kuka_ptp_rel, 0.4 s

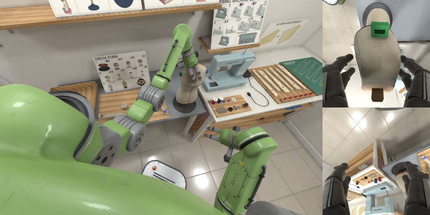R joints -5 -56 70 115 127 137 42, 371 -181 1028, 37 0 -93, 0 100 0, 126, tips 18 -74 147, 18 74 147, -18 74 147, -18 -74 147. L joints -4 33 44 45 69 -131 -87, 680 63 1100, 23 -37 -90, 84 54 0, 106, tips 18 61 146, 18 -62 147, -18 -61 147, -18 61 147. Torso joints 759. Base. Camera 96 27 1591, 48 21 -85, 40 -92 0

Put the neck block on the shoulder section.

R: PTP_REL {A1 0.01, A2 -0.03, A3 -0.03, A4 0.06, A5 0.02, A6 -0.02, A7 0.01}
L: PTP_REL {A1 -0.07, A2 3.71, A3 5.40, A4 -5.30, A5 4.55, A6 -6.45, A7 6.12}
L: GRIP(105.4)
L: SET_thumb({thumb_x 0.0, thumb_y -1.0, thumb_z 0.0})
L: SET_index({index_x 0.0, index_y 1.3, index_z 0.0})
L: SET_middle({middle_x 0.0, middle_y 1.1, middle_z 0.0})
L: SET_ring({ring_x 0.0, ring_y -1.4, ring_z 0.0})
